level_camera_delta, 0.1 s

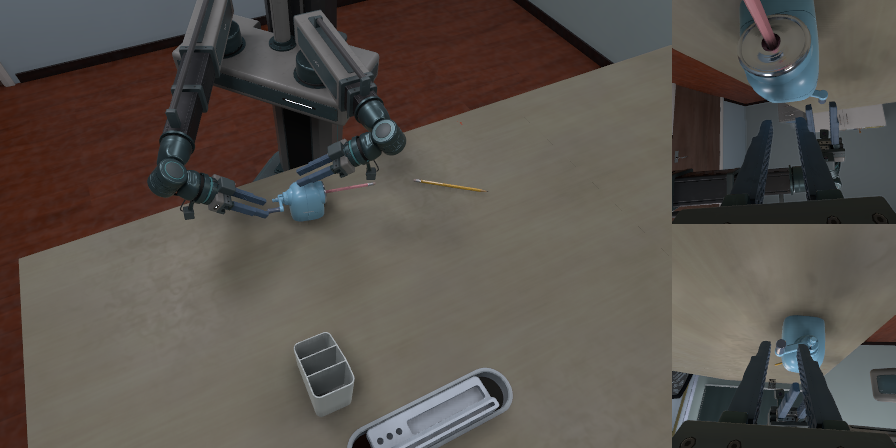R -180 866 672, 73 66 18, -24 -1 97, 30. L -82 831 742, -86 51 -4, 6 1 -100, 26. Camera 958, 0 81 58, 100 0 0

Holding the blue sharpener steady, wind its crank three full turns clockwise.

R502500500499500500500 L503501498500500499500
